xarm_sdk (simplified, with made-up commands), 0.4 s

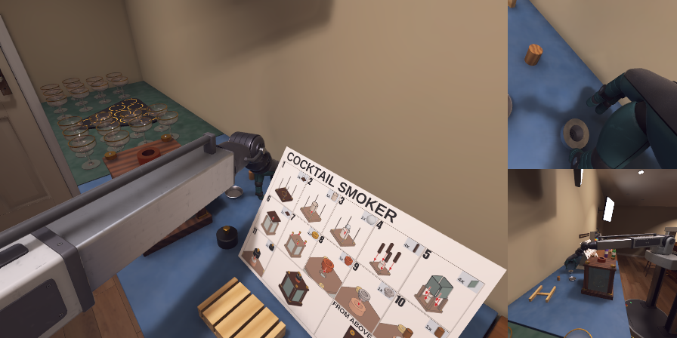R 927 101 917, 0 0 -100, 100 -1 0, 58, tips 15 11 122, 24 85 123, 6 84 123, -8 31 78, -18 32 70. Base. Camera 366 -294 1457, 65 52 -56, 61 -79 -2
arm.set_servo_cartesian([927.3, 101.4, 916.8, 179.9, -0.2, 89.4])
arm.set_gripper_position(532)
arm.move_thumb(15.2, 11.5, 122.2)
arm.move_index(24.1, 85.1, 123.4)
arm.move_middle(6.3, 84.3, 122.8)
arm.move_ring(-8.4, 31.2, 78.0)
arm.move_little(-18.0, 31.9, 69.9)
base.move(0.0, 0.0, 0.0)

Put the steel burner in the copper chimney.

arm.set_servo_cartesian([926.5, 101.1, 886.7, 179.8, -0.2, 89.4])
arm.set_gripper_position(534)
arm.move_thumb(15.0, 11.1, 122.1)
arm.move_index(24.1, 85.3, 123.5)
arm.move_middle(5.5, 84.1, 122.8)
arm.move_ring(-8.4, 31.0, 78.2)
arm.move_little(-17.6, 31.9, 69.8)
base.move(-0.1, -0.1, 0.0)
